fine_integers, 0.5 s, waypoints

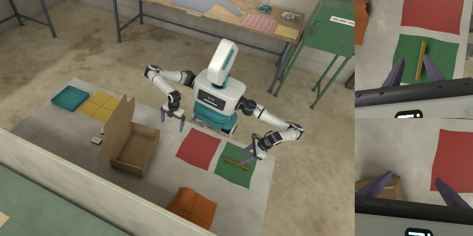R 423 -125 143, 0 0 -100, -4 100 0, 128. L 374 355 132, 18 -38 -91, -90 -44 0, 55. Base. Camera 1254 364 1327, -58 -31 -75, -55 83 7
42295,-12482,14322,684,-31397,42,12800,37447,35494,13189,24278,-15161,5337,5473,0,0,0

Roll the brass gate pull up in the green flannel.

42279,-12590,14327,541,-31403,16,12800,40813,31478,13229,23348,-16290,5123,5473,-1,-1,961
